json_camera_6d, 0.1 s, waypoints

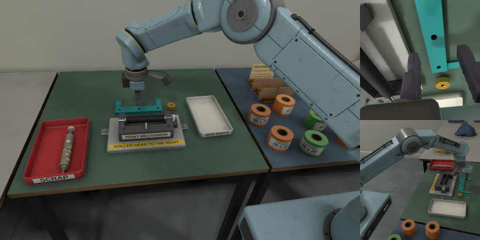R -134 -62 765, -6 77 64, -15 -64 76, 41. Camera 510, 7 -77 -64
{"arm": {"position": [-0.134, -0.062, 0.765], "rotation": [-0.987, 0.051, -0.151, -0.149, -0.638, 0.755], "gripper": 0.041}}

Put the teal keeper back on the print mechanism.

{"arm": {"position": [-0.135, -0.050, 0.775], "rotation": [-0.986, 0.058, -0.159, -0.159, -0.639, 0.753], "gripper": 0.041}}
